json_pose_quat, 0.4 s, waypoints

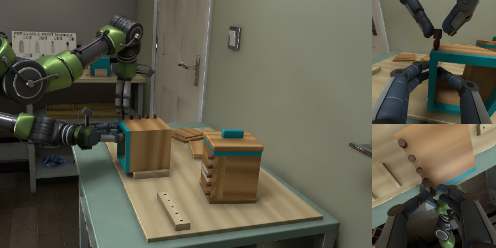R 587 95 991, -9 -15 -98, -38 -91 17, 16, tips 0 -17 145, 12 15 147, -12 17 147. L 590 96 912, 100 8 0, 8 -100 -1, 5, tips 0 11 143, 12 -11 145, -12 -11 145. Base. Camera 312 -1055 1296, 37 89 -28, 93 -37 6
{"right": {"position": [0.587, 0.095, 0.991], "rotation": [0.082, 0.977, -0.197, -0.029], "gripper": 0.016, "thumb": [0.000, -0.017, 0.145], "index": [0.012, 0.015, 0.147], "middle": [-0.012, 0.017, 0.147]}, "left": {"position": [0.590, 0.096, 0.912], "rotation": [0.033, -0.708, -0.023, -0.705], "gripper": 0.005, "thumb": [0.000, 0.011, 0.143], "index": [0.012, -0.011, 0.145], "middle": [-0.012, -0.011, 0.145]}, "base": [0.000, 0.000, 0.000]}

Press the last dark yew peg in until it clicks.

{"right": {"position": [0.586, 0.094, 1.008], "gripper": 0.021, "thumb": [0.000, -0.020, 0.146], "index": [0.012, 0.018, 0.147], "middle": [-0.012, 0.018, 0.147]}, "left": {"position": [0.590, 0.096, 0.913], "rotation": [0.033, -0.708, -0.022, -0.705], "gripper": 0.000, "thumb": [0.000, -0.007, 0.134], "index": [0.012, 0.007, 0.136], "middle": [-0.012, 0.006, 0.137]}}
